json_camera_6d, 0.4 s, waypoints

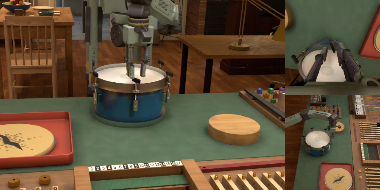R -19 -76 1269, -4 94 33, -94 8 -34, 29. Base. Camera 554, 4 -94 -33
{"arm": {"position": [-0.019, -0.076, 1.269], "rotation": [0.348, 0.327, -0.879, -0.937, 0.081, -0.340], "gripper": 0.029}, "base": [0.000, 0.000, 0.000]}

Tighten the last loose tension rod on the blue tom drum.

{"arm": {"position": [-0.019, -0.133, 1.258], "rotation": [0.349, 0.323, -0.880, -0.936, 0.081, -0.341], "gripper": 0.060}, "base": [0.000, 0.000, 0.000]}
